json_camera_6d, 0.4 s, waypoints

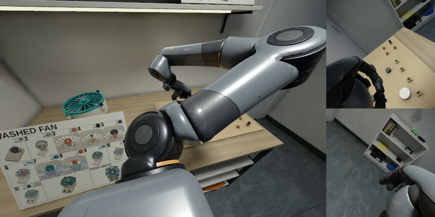R 438 376 -16, -1 77 63, 97 -15 19, 96, tips 17 -13 122, 29 106 123, 6 107 125, -18 107 121. L 98 -27 570, 6 77 64, -96 22 -18, 3, tips 17 -31 107, 25 -57 108, 6 -45 64, -13 -42 57. Base. Head 76 40. Camera 547, 0 -77 -64
{"right": {"position": [0.438, 0.376, -0.016], "rotation": [-0.246, -0.616, 0.748, 0.969, -0.153, 0.194], "gripper": 0.096, "thumb": [0.017, -0.013, 0.122], "index": [0.029, 0.106, 0.123], "middle": [0.006, 0.107, 0.125], "ring": [-0.018, 0.107, 0.121]}, "left": {"position": [0.098, -0.027, 0.570], "rotation": [0.272, 0.605, -0.748, -0.961, 0.215, -0.175], "gripper": 0.003, "thumb": [0.017, -0.031, 0.107], "index": [0.025, -0.057, 0.108], "middle": [0.006, -0.045, 0.064], "ring": [-0.013, -0.042, 0.057]}, "base": [0.000, 0.000, 0.000], "head": [1.327, 0.690]}

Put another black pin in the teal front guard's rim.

{"right": {"position": [0.438, 0.376, -0.016], "rotation": [-0.246, -0.616, 0.748, 0.969, -0.153, 0.193], "gripper": 0.096, "thumb": [0.017, -0.013, 0.122], "index": [0.029, 0.106, 0.124], "middle": [0.006, 0.107, 0.125], "ring": [-0.018, 0.107, 0.121]}, "left": {"position": [-0.047, -0.033, 0.546], "rotation": [0.611, 0.492, -0.620, -0.791, 0.423, -0.442], "gripper": 0.000, "thumb": [0.018, -0.037, 0.105], "index": [0.025, -0.052, 0.105], "middle": [0.006, -0.045, 0.064], "ring": [-0.013, -0.041, 0.058]}, "base": [0.000, 0.000, 0.000], "head": [1.327, 0.691]}
